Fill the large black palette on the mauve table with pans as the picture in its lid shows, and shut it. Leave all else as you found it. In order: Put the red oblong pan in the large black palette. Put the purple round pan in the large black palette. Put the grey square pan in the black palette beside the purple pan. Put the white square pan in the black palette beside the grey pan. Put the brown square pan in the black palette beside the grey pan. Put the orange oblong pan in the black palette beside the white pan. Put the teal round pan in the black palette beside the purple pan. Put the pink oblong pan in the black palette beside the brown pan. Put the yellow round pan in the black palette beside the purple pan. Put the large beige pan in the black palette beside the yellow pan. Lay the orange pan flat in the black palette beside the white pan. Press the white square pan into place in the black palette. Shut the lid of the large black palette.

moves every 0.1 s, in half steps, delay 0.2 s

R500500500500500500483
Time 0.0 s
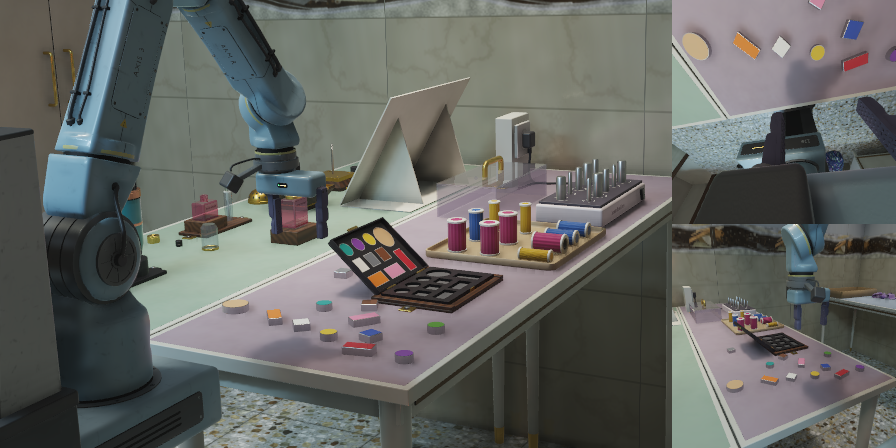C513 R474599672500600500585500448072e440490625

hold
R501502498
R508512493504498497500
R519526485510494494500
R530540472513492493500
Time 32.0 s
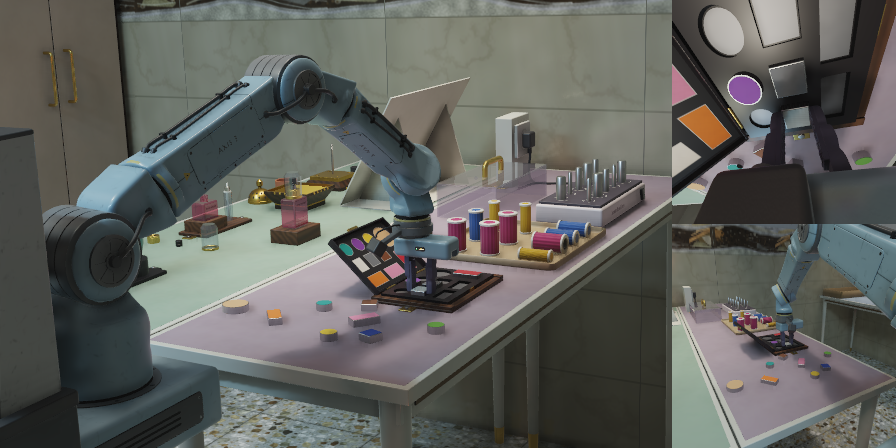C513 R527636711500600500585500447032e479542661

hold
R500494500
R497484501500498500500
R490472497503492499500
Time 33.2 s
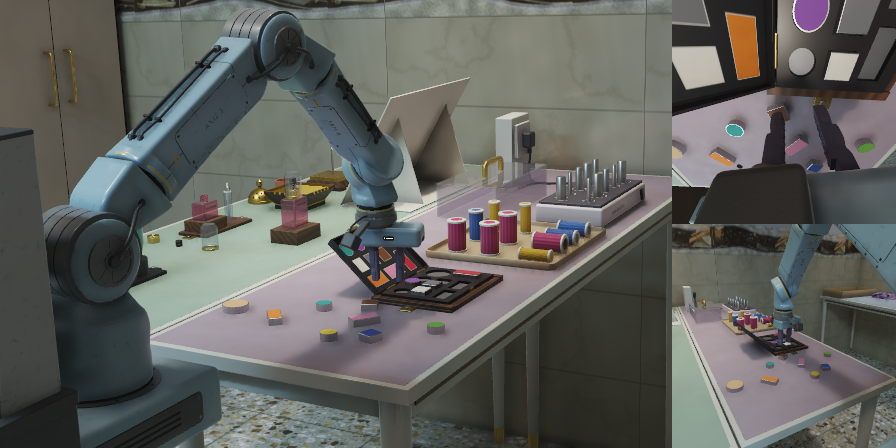C513 R508630705502599510598500480030e473523653

R479514492502488501500
R488508496
R496504498
hold
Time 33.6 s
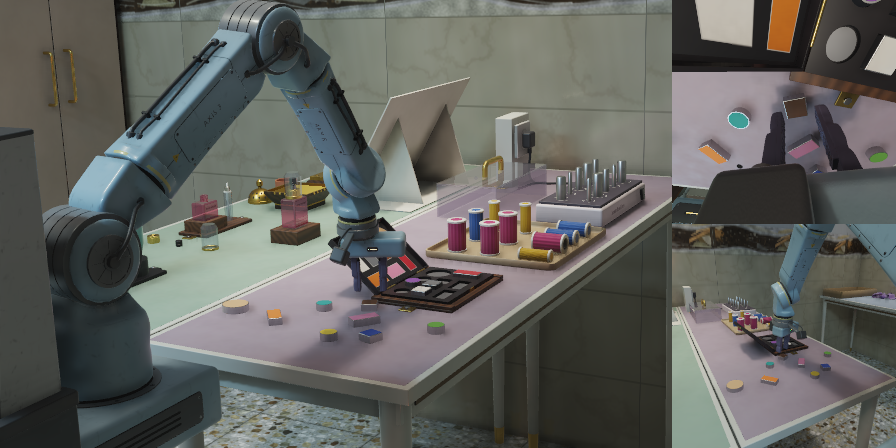C513 R504633703501599512599500488034e473522651

hold
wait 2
R499510497
R499518497503498499500
R501522498
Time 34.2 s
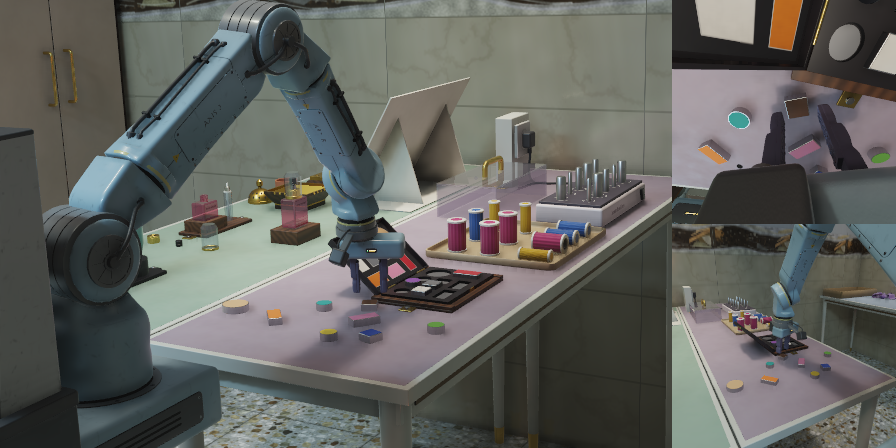C513 R503633703501599512599500488034e473522651

R501520498500500500500
R500516500
R500510500
hold
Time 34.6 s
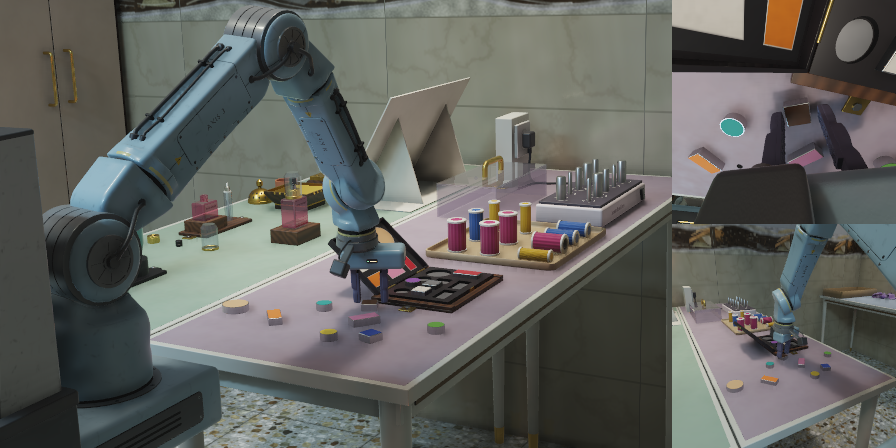C513 R504638703501599512599500488034e475525652

hold
R500500500500500500489
hold
hold
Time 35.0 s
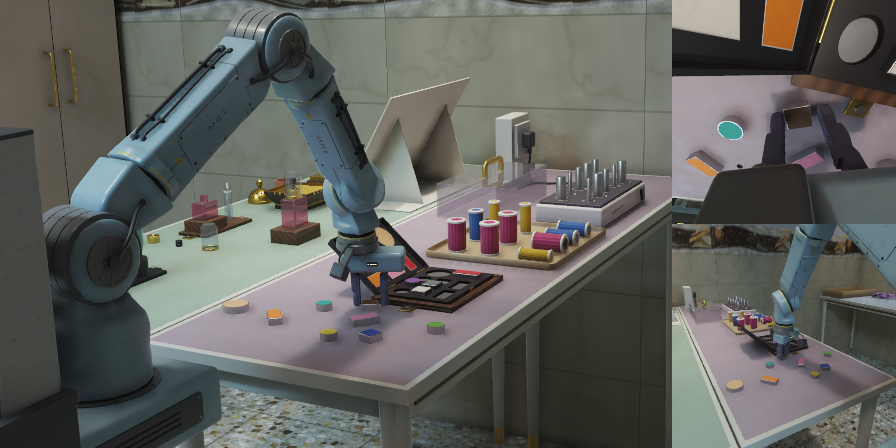C513 R504638703501599512599500488027e475525652

R500500500500500500494
hold
hold
R500498500
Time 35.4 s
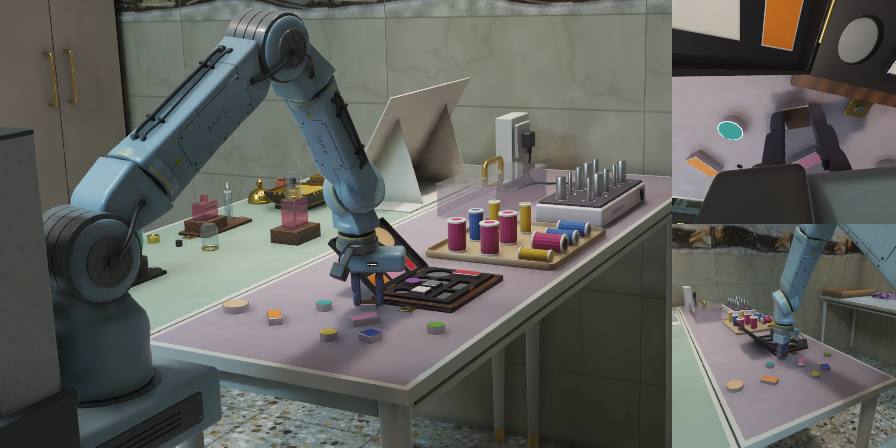C513 R504638703501599512599500488026e475525652

R499486502
R504472504500502500500
R516458513500510500500
R533450523500516500500
R550458538500520500500
